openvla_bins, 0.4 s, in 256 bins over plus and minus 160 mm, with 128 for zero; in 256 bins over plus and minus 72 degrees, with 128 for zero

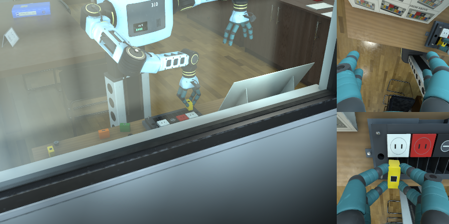R 96 -48 1808, 3 86 51, -90 24 -36, 14, tips 19 -12 130, 19 18 131, -19 15 131, -19 -15 130. L 321 -338 1798, 3 86 51, -81 32 -49, 112, tips 19 66 131, 19 -66 131, -19 -66 131, -19 66 131. Base. Camera 966, -3 -86 -51

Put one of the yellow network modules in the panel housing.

130 135 132 128 122 126 1 128 127 129 128 128 128 128 128 128 128 128 128 128 128 128 128 128 128 255 128 128 128 128 128 128 128 128 128 128 128 128 128 128 128
